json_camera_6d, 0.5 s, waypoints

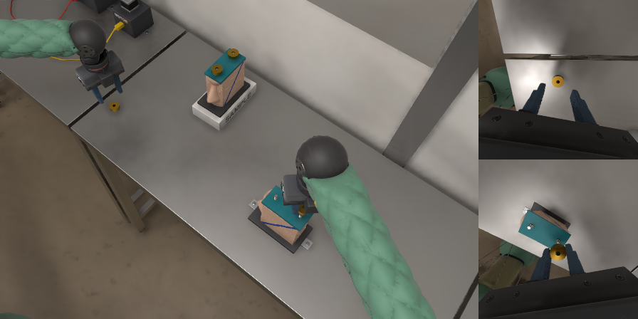R 140 104 911, -1 49 87, 100 -6 5, 28. L -363 -185 1183, -2 49 87, 78 -54 31, 49. Camera 1879, 2 -49 -87
{"right": {"position": [0.140, 0.104, 0.911], "rotation": [-0.074, -0.871, 0.485, 0.997, -0.059, 0.047], "gripper": 0.028}, "left": {"position": [-0.363, -0.185, 1.183], "rotation": [-0.620, -0.690, 0.374, 0.785, -0.535, 0.313], "gripper": 0.049}}

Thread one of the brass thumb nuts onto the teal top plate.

{"right": {"position": [0.138, 0.120, 0.939], "rotation": [-0.075, -0.871, 0.485, 0.997, -0.059, 0.048], "gripper": 0.000}, "left": {"position": [-0.363, -0.185, 1.184], "rotation": [-0.619, -0.690, 0.374, 0.785, -0.535, 0.313], "gripper": 0.049}}
